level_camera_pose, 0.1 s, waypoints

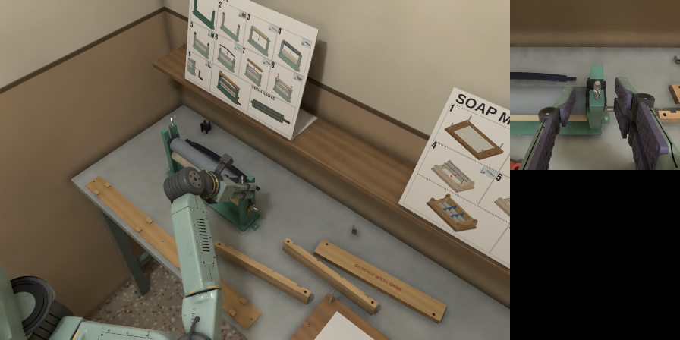R -53 913 750, 49 68 55, 75 0 -66, 47. Base. Camera 1911, -1 75 66, 100 2 0
R487728438549568555575500434047 B500500500

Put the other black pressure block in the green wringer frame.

R483723434548567556575500434052 B500501500
